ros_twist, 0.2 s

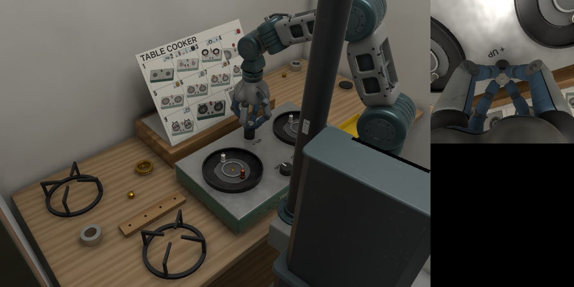R 152 469 134, 0 0 -100, -25 97 0, 19, tips 0 -19 157, 20 0 156, 0 19 157, -19 0 156. Base. Camera -613 -91 832, 56 52 -64, 67 -74 -2

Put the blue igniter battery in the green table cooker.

twist: {linear: {x: 0.000, y: -0.002, z: -0.009}, angular: {x: 0.00, y: 0.00, z: 0.00}}
gripper: {position: 0.005}
thumb: {thumb_x: 0.000, thumb_y: 0.000, thumb_z: 0.000}
index: {index_x: 0.000, index_y: 0.000, index_z: 0.000}
middle: {middle_x: 0.000, middle_y: 0.000, middle_z: 0.000}
ring: {ring_x: 0.000, ring_y: 0.000, ring_z: 0.000}
cmd_vel: {linear: {x: 0.000, y: 0.000}, angular: {z: 0.00}}
